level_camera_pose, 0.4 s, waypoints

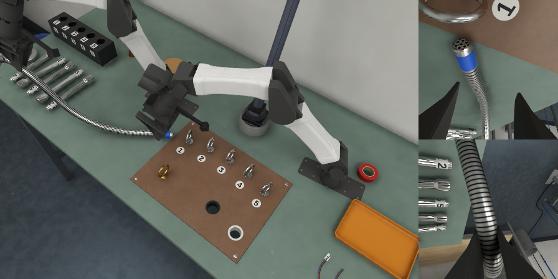R -522 644 694, -45 89 -12, -18 -22 -96, 19. L -125 805 589, -47 88 9, -36 -10 -93, 62. Camera 1695, 2 82 57, 100 -2 0
R369661424455589488482478404019 L469701397453588509464490407062

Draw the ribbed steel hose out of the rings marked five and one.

R369661424455589488482478404009
